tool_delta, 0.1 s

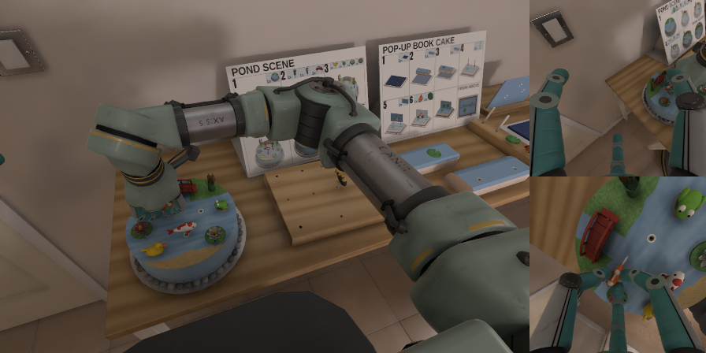R -207 435 326, -13 96 24, 28 27 -92, 14, tips 0 -19 146, 9 6 146, -12 8 145. L -417 243 241, 19 46 87, 96 -28 -6, 142, tips 0 82 147, 71 -41 147, -71 -41 147. Base. Head -19 46. Camera 551, 0 72 69, 100 0 0

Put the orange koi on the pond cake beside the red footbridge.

R500500500500500500498t500499500i499500500m501500500 L500500500500500500500 B500500500
